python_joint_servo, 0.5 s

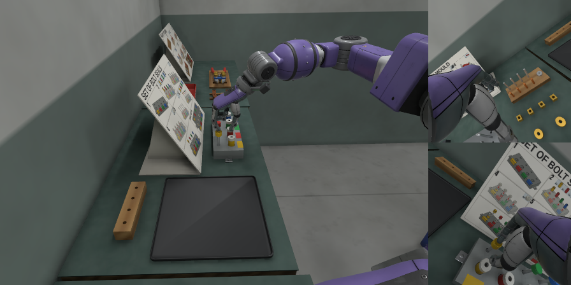R joints 46 90 -18 111 73 -52 26, 495 -411 102, 2 0 -100, 100 2 2, 15, tips 15 25 124, 16 67 125, 6 44 72, -10 40 66. L joints 132 76 -74 137 78 -88 60, 429 239 233, 0 0 -100, -100 0 0, 96, tips 15 12 123, 21 -106 124, 4 -106 125, -13 -107 122. Torso joints 350. Base. Camera 528 326 516, 0 -84 -54, -100 1 -1
right.servo_j([0.808, 1.569, -0.309, 1.938, 1.274, -0.903, 0.450])
right.gripper.move(0.015)
right.move_thumb(0.015, 0.025, 0.124)
right.move_index(0.016, 0.067, 0.125)
right.move_middle(0.006, 0.044, 0.072)
right.move_ring(-0.010, 0.040, 0.066)
left.servo_j([2.303, 1.321, -1.285, 2.382, 1.368, -1.535, 1.049])
left.gripper.move(0.096)
left.move_thumb(0.015, 0.012, 0.123)
left.move_index(0.021, -0.106, 0.124)
left.move_middle(0.004, -0.106, 0.125)
left.move_ring(-0.013, -0.107, 0.122)
torso.move(0.350)
base.move(0.000, 0.000, 0.000)

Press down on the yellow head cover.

right.servo_j([0.817, 1.563, -0.299, 1.929, 1.292, -0.933, 0.430])
right.gripper.move(0.016)
right.move_thumb(0.015, 0.025, 0.125)
right.move_index(0.015, 0.071, 0.126)
right.move_middle(0.006, 0.043, 0.074)
right.move_ring(-0.010, 0.040, 0.065)
left.servo_j([2.303, 1.319, -1.285, 2.381, 1.368, -1.536, 1.050])
